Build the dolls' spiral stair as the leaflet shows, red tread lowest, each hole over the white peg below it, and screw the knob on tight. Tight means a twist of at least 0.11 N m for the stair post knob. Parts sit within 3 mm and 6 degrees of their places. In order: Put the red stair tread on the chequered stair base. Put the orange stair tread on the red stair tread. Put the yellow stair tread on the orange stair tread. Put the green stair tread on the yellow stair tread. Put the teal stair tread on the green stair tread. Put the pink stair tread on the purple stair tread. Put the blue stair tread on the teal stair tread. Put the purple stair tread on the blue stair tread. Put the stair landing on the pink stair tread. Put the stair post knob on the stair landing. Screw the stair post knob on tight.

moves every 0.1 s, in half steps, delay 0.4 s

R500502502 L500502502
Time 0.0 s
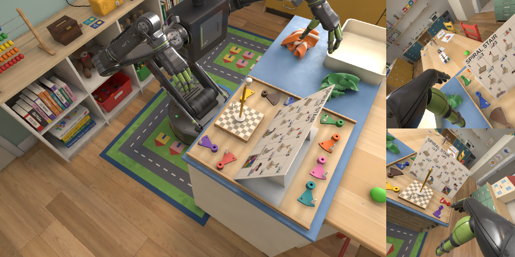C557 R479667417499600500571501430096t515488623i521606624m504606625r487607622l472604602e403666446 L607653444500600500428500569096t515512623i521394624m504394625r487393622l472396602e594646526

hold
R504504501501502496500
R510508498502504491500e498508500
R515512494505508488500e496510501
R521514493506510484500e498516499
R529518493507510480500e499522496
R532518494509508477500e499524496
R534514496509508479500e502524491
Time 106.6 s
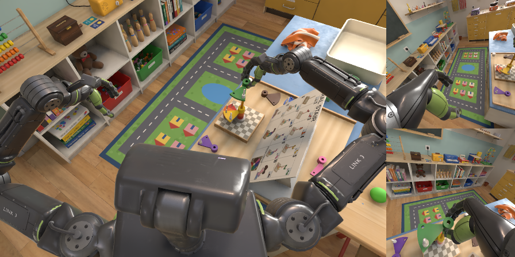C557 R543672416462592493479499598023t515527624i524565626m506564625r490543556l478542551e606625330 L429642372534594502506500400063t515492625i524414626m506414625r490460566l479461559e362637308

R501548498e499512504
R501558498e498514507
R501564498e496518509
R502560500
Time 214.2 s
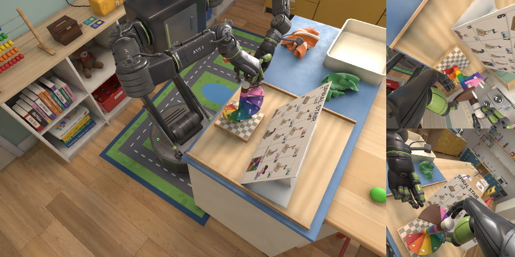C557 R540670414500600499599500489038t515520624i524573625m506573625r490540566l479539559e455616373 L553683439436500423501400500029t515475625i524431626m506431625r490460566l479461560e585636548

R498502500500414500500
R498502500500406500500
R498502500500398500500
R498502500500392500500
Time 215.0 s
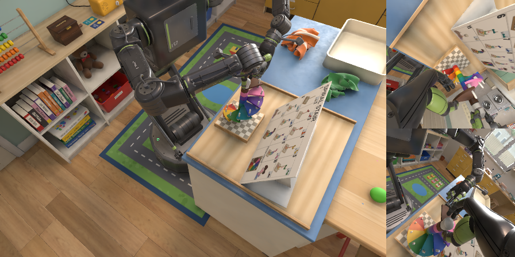C557 R541670414500600500533500595038t515520624i524573625m506573625r490540566l479539560e463636372 L553683439436500423501400499029t515475625i524431626m506431625r490460566l479461560e585636548

R498502500496394501500e565424579
R498498499496404499500e549408579
R495498497498414499500e536406580
R495498497498438500500e522436563
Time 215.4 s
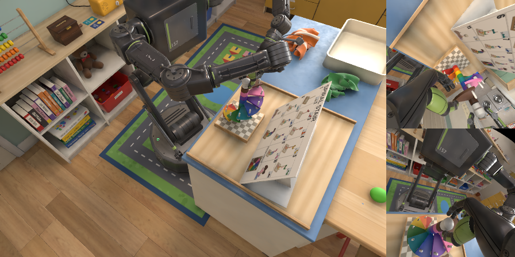C557 R540670414500600501453499588038t515520624i524573625m506573625r490540566l479539560e481634383 L553683439436500423501400500029t515475625i524431626m506431625r490460566l479461560e585636548

R497500497498472500500
R497502497500492500500
hold
hold
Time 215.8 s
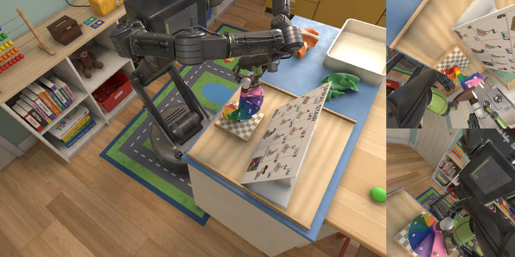C557 R540670414500600500408501539038t515520624i524573625m506573625r490540566l479539560e492617400 L553682439436500423501400500029t515475625i524431626m506431625r490460566l479461560e585636548

R497502503498504500500t500511500i500489500m500489500
R497502503498508500500t500504500i499498500m500499500
R498502500500516498500t500504500i499496500m500497500e498508490
R498500499500528498500i500498500m500499500e492518477
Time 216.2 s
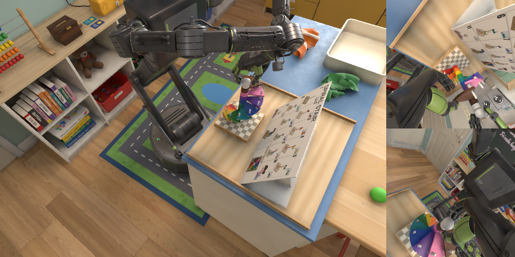C557 R540669413500600500405500532038t515520624i524573625m506573625r490540566l479539560e493614403 L553683438436500423501400499029t515475625i524431626m506431625r490460566l479461560e585636548

R496500499500560498500t500507498i500494499m500495499r500501499l500501499e478534452
R496502499500592500500t501512497i499492498m500493498r500500497l501500497e459538434
R496502499502606500500t502513497i499492498m500494498
R496500501501608498500t503514497i499492498m500494498r500500497l501500497
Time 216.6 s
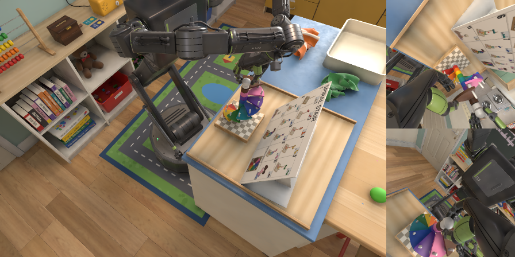C557 R541670414500600499409501540029t515525625i523568626m506569625r490540566l479539560e493615402 L553683439436500423501400500029t515475625i524431626m506431625r490460566l479461560e585636548

R496500501501608498500r500500497l501500497e416518426
R496500501501610498500r500500497
R496500501501610498500r500500497l500500498
R496500501500608498500r500500497l500500498
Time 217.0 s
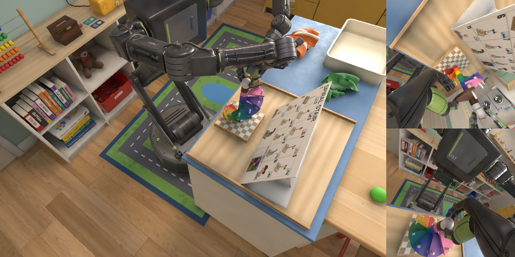C557 R541670414500600498454501589024t514527624i524566626m506566625r490540563l479539557e484621389 L553683438436500423501400499029t515475625i524431626m506431625r490460566l479461560e585636548

R496500501501606498500e422444485
R497500503501600498500r500501498l500501498
R497500503501592498500e455408526
R499500502500584498500
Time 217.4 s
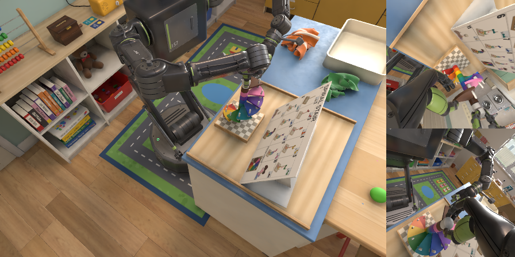C557 R541670413500600498524502597024t514527624i524566626m507566625r491540560l479539554e466622376 L553683438436500423501400500029t515475625i524431626m506431625r490460566l479461560e585636548

R499500504500578498500t503514496r499501499l500501499
R499500504500576498500e515370610
R499502504500574500500
R497502503498576500500t504514496r500501499l500501500e546384684
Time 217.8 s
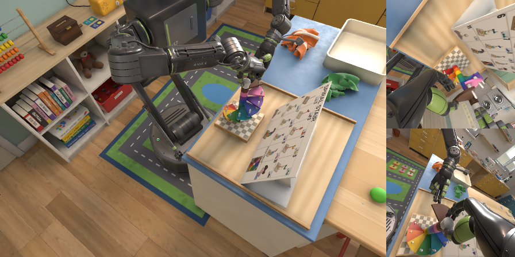C557 R541670413500600499583500555024t514527624i524566625m507566625r491540558l479540552e452607376 L553683439436500423501400500029t515475625i524431626m506431625r490460566l479461560e585636548

R496502501498578500500e550418690
R496502499498580499500e543458648
R496502499498586499500e533490580
R495502497498598500500e534510529
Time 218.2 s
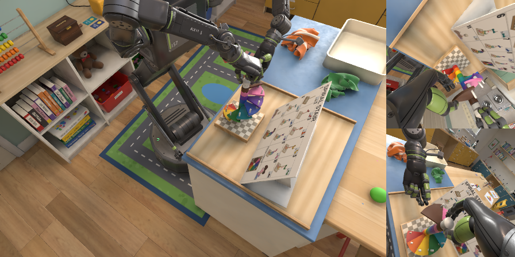C557 R541669414500600500600500501024t514527624i524565625m507566625r490541557l478541551e454581397 L553682438436500423501400500029t515475625i524431626m506431625r490460566l479461560e585636548

R497502497500606500500e544524495
R498500500500608500500e558538475
R500498500498610500500e567552463
R500500500498608500500t505513497i498492498r500501499e572566457
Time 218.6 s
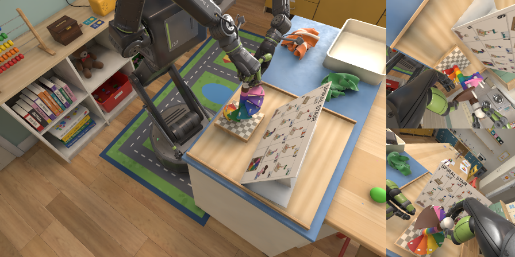C557 R541668414501600500578500437024t514527624i524566626m507566625r490542556l478542551e463570427 L553683439436500423501400500029t515475625i524431626m506431625r490460566l479461560e585636548

R498500500500608500500e568578452
R496500499500608500500e566590450
R497500497500610502500e560598450
R497500497500610502500e552602454
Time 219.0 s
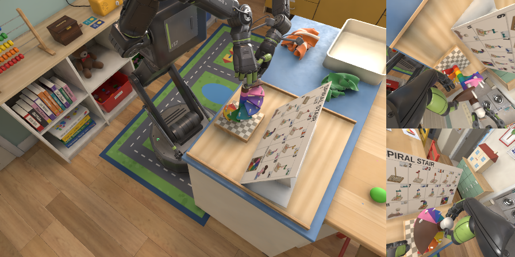C557 R541669414501600500507500400024t515527624i524566626m507566625r490542556l478542551e474578423 L553683439436500423501400500029t515475625i524431626m506431625r490460566l479461560e585636548

R495500497500588502500e534584465
R495500497499546502500
R495500497498514500500t502514496
hold
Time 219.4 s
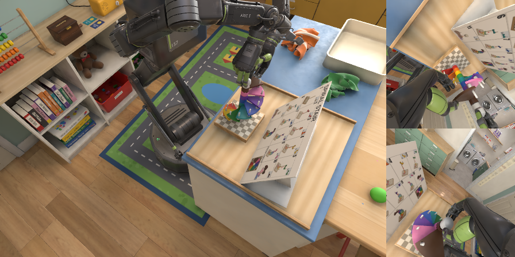C557 R541669414501600500432501427024t516527624i524566626m506565625r490543556l478542551e488596412 L553682439436500423501400500029t515475625i524431626m506431625r490460566l479461560e585636548

hold
R495502497500498500500t501510498i499494499m500497499e501504498 L495502495
R496502499500496500500t500503500i500498500m500499500e500510494 L489502490
R497502497500486502500t500499500i500501500m500501500e500508494 L484502485
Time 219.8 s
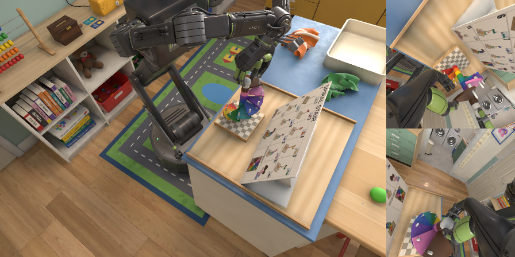C557 R541669414501600499413500451024t516527624i524566626m506565625r490543556l478542551e492607407 L553683439436500423501400500029t515475625i524431626m506431625r490460566l479461560e585636548

R497502497500470502500t501497500i500504500m500503500e498504492 L481500480
R498502499498438500500t501495500i500507500m500506500r500500501e488506478 L480500478
R496502501500408500500t500495500i500507500m500507500r500499502l500500503 L481502480
R496500501500394500500t499497500i500504499m500504500r500498506l500499504e464498455 L483500484500500500500
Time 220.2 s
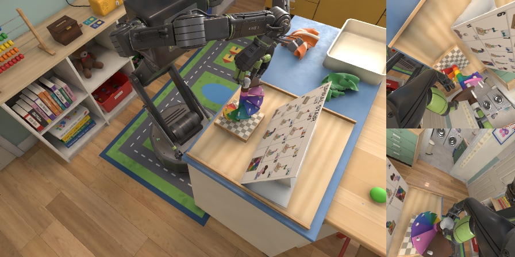C557 R540669414501600500414500449025t515525624i524566626m506566625r490543556l478542551e492609406 L552683437436500423501400500029t515475625i524431626m506431625r490460566l479461560e586636547

R498498500500392498500t499499500m500502500r500499504l501498506e454482458 L486500487
R498502500500392498500r500499506e443456469 L489500490
R496502501498392500500t500501500r500499505l500500502 L492502494
R496502501499392502500l500500502
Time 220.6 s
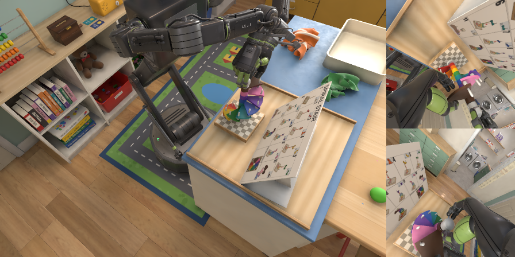C557 R541670414500600500443500418036t516521624i524572626m506571625r490542557l478542552e489609401 L549683433436500423501400499029t515475625i524431626m506431625r490460566l479461560e587634542

R498500500500392500500
R498502499502392500500i500499500r500500501
R496502499502394500500l500499501
R496502499500400500500e428538450
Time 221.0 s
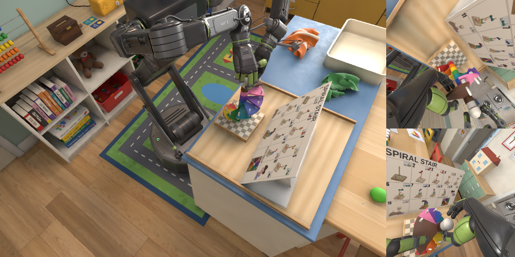C557 R541670414500600499532499405038t515520624i524574625m506573625r490540564l478540557e478604392 L547683431436500423501400499029t515475625i524431626m506431625r490460566l479461560e588633539

R498502500500404500500
R498502500502410500500
R498502499502414500500
R500502498502416500500
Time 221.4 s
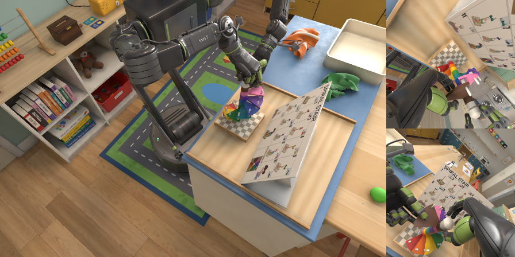C557 R540670414499600499591500458037t515521624i524573625m506573625r490540566l478539559e461610378 L547683431436500423501400499029t515475625i524431626m506431625r490460566l479461560e588633538

R500502498502416500500
R498502499500416500500
R498502500500412500500
R498502500500404502500
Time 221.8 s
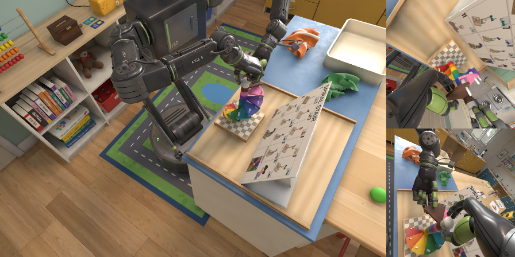C557 R540670414500600499597500524037t515521624i524573625m506573625r490540566l478539560e452619371 L547683431436500423501400499029t515475625i524431626m506431625r490460566l479461560e588633539

R498502500500396500500
R498502500500392500500e584516539
R496502501498392500500
R496502501498390500500
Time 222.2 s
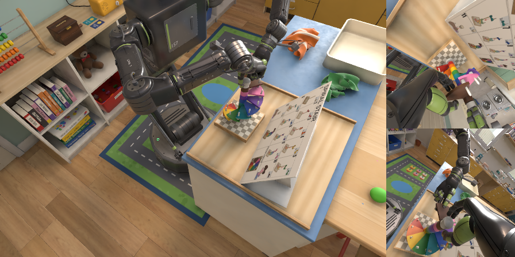C557 R541670414500600499563501577037t515521624i524573625m506573625r490540566l478539560e456631370 L547683431436500423501400499029t515475625i524431626m506431625r490460566l479461560e588633539

R498504500498390500500e587472569
R498502500498390500500e574442574
R496498501496396501500e561422578
R496498501496408501500e545408580
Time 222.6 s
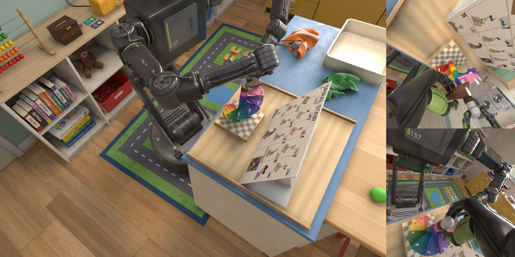C557 R540670414500600500488500599037t515521624i524573625m506573625r490540566l478539560e473636377 L547683431436500423501400499029t515475625i524431626m506431625r490460566l479461560e588633539

R497498497498418500500e532412579
R497500495498444500500e520444557
R497502497498476500500
hold
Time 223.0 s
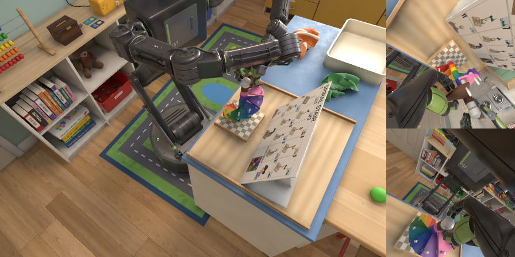C557 R541670414500600500421500561037t515521624i524573625m506573625r490540566l478539560e489626392 L548683431436500423501400499029t515475625i524431626m506431625r490460566l479461560e588633539

hold
R497502503500502498500t500502500i500499500m500498500
R496502507500506498500t500508500i500492500m500492500
R497500505500516498500t500505499i500499500m500498500e497510488
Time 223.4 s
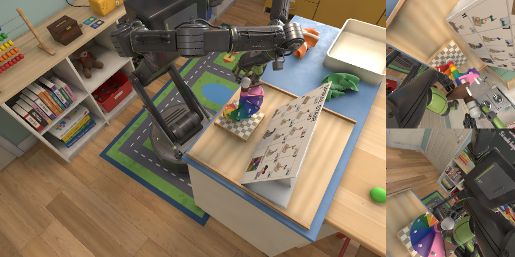C557 R541670414500600499405500532037t515521624i524573625m506573625r490540566l478539560e493614403 L547683431436500423501400500029t515475625i524431626m506431625r490460566l479461560e588633538

R497500503500530500500t500503500i500497500m500497500e492522477
R496502499502560500500t500499500i500501500m500495500e478538452
R495502497501592498500t500499500i500501500m500495500e460538430
R495500497500606498500m500495500
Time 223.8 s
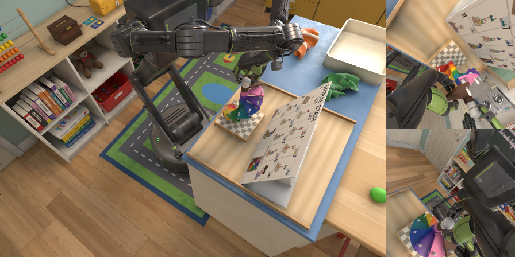C557 R541670414500600499407501535029t515525624i524569625m506569625r490540566l478539560e493614403 L547683431436500423501400499029t515475625i524431626m506431625r490460566l479461560e588633538

R496500499500608500500t500505499i500499500m500499499 L496500499
R498500500502610500500t501510498i499495499m500496498r500501498l501501498e416518428
R498500500501610498500t501515497i499493499m499493497r500500497
R498500500501608498500l501501497
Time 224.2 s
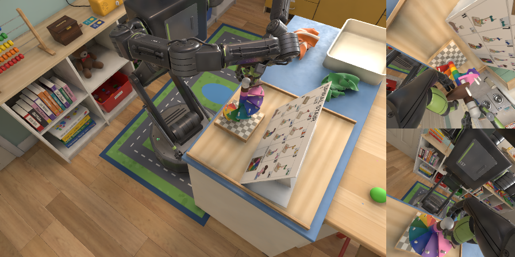C557 R541670414501600499437501578029t515524624i524570625m507567626r490540566l478539560e488621393 L547683431436500423501400499029t515475625i524431626m506431625r490460566l479461560e588633538

R496500501501608498500i500495499m499492497r500500497
R497500503501606498500i500494499r500500497l500500498e419450481
R497500503501602498500l500500498
R499500502500592498500r500500497l500500498e454410524
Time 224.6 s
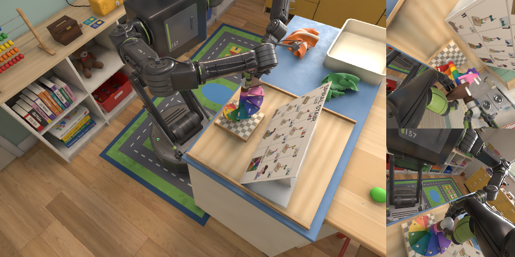C557 R541670414500600498513502599025t515527624i523567625m506566625r490540564l479540558e471623378 L547682431436500423501400499029t515475625i524431626m506431625r490460566l479461560e588633539

R499500504500580498500
R499500504500576498500t502513497r500500497l500501498e493384570
R499500504500574498500
R499502504500572498500e527374633
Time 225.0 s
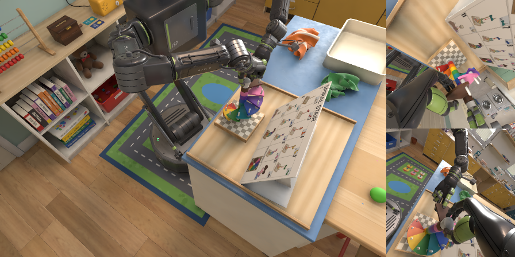C557 R540670414500600499579501562024t515527624i524566625m506566625r491540561l479540555e454613374 L547682431436500423501400499029t515475625i524431626m506431625r490460566l479461560e588633539

R499502504500572498500m501494498r499501499l500501498
R497502503500576500500
R496502501500582500500e543452648
R498502500498588500500r500501499e535486584
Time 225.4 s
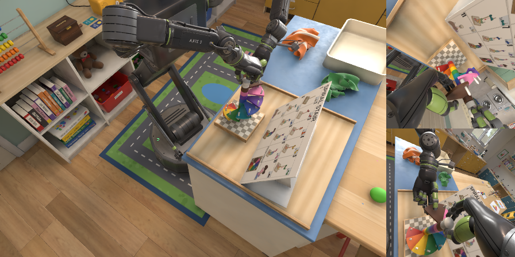C557 R541669414500600500600500510024t514527624i524566625m506565625r491540558l479541553e452589388 L547682431436500423501400499029t515475625i524431626m506431625r490460566l479461560e588633539

R498500500498598500500e537510526
R500500500500606498500e548526492
R500500500500608498500t504513497r500502499e560540475
R500500500500610500500e567556465
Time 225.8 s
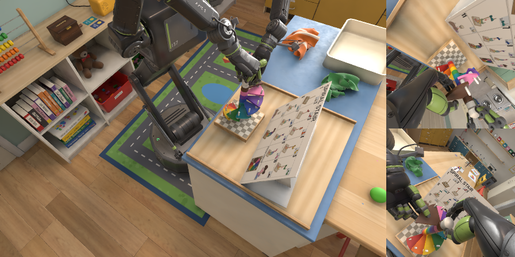C557 R540669415500600500589500453024t514527624i524566625m507566625r490541557l478542551e460571421 L547682431436500423501400500029t515475625i524431626m506431625r490460566l479461560e588633538

R498500500500610502500e572570459
R498500500500608502500e571582455
R498500499500608500500e567592454
R496500499500610500500e559600454
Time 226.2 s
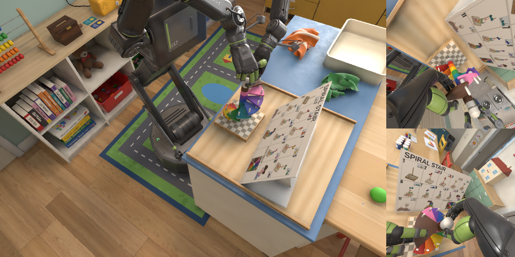C557 R541669415502600500530500405024t514527624i524566625m507566625r490543556l478542551e470576422 L547682431436500423501400499029t515475625i524431626m506431625r490460566l479461560e588633538

R496500499500610502500e551604458
R495500497500592502500
R495500497500550502500
hold
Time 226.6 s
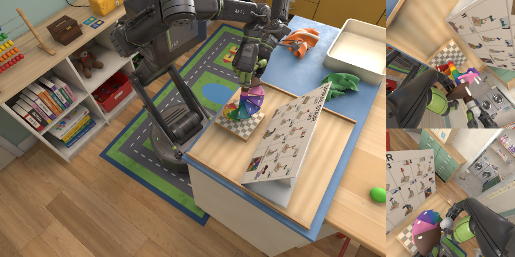C557 R541669415502600500460500408024t515527624i524566625m507566625r490543556l478542551e485592413 L547682431436500423501400499029t515475625i524431626m506431625r490460566l479461560e588633538

R494500500500502500500
hold
hold
Rt502508498i499497499m500497499
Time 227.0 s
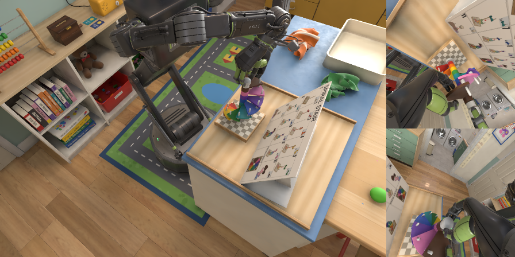C557 R541669415501600499413500450024t515527624i524566625m507566625r490543556l478542551e492607408 L547683431436500423501400499029t515475625i524431626m506431625r490460566l479461560e588633538

R496502501500496502500t500501500i500499500m500499500e503510497
R496504501500486502500t500498500i500502500m500502500e502514491
R496502501500472500500t500497500i500504500m500504500e497512486
R496502499500440500500t500495500i500507500m500507500r500499501l500499501e487508474
R496502501500408500500t500495500i500505500r500499502
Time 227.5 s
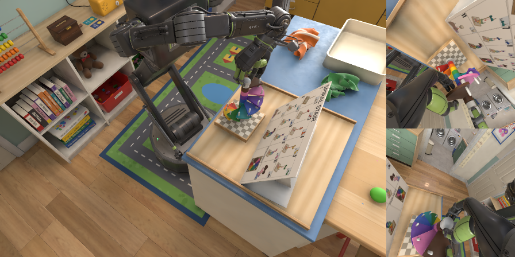C557 R541669415501600499413500450024t515527624i524566625m507566625r490543556l478542551e492607408 L547682431436500423501400499029t515475625i524431626m506431625r490460566l479461560e588633538

R498500500500394500500r500498506l500498505e466500455
R498500500500392500500t500499500r500499504l500499503
R498502500500392500500r500497504l501499506
R498502500500392500500r500499505
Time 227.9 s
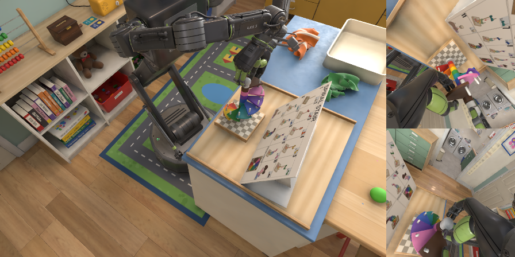C557 R541670415500600499423500437030t516523625i524569625m507568625r490543556l478542551e491610404 L547683431436500423501400499029t515475625i524431626m506431625r490460566l479461560e588633538

R496500501500392500500l501499504e430496441
R496502501500392500500r500501503
R496502501500392500500e416520437
R496502499502392500500r500500501
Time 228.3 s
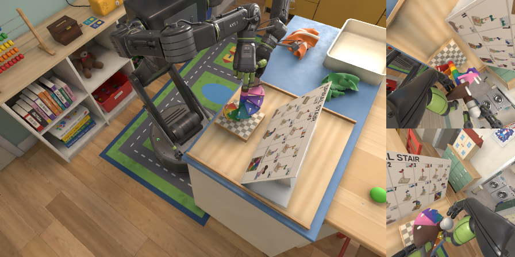C557 R541670415500600500501500400038t515520625i524573625m507573625r490541561l478540556e482609393 L547682431436500423501400499029t515475625i524431626m506431625r490460566l479461560e588633538

R498502499502398500500e426540451
R498502499500404500500
R498502499500410500500
R498502499502414500500
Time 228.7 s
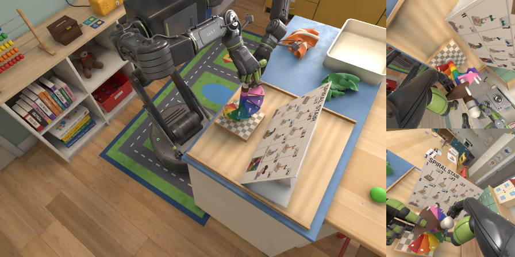C557 R541670415499600499567500426038t515520625i524573625m507573625r490540565l479539559e467611380 L547682431436500423501400499029t515475625i524431626m506431625r490460566l479461560e588633538

R498502499502418500500
R500502498502418500500
R500502500502416500500
R498502500500412500500
